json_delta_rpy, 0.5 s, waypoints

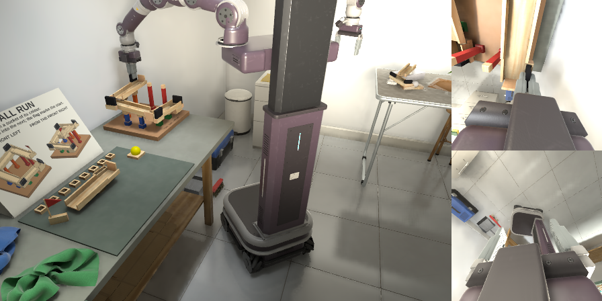R 88 -434 306, 0 0 -100, -93 -36 0, 94. L 471 547 194, 1 0 -100, 70 71 1, 7. Base. Camera -1123 712 690, 79 -33 -52, -39 -92 0

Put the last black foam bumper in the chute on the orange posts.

{"right": {"position": {"x": -0.4, "y": -0.1, "z": 0.0}, "rotation": {"roll": 0.0, "pitch": 0.0, "yaw": 0.2}}, "left": {"position": {"x": 0.2, "y": 0.4, "z": 0.7}, "rotation": {"roll": 0.7, "pitch": 0.6, "yaw": 0.0}, "grip": 0.28}, "base": {"forward": 0.2, "left": -0.3, "turn_left": 0.0}}
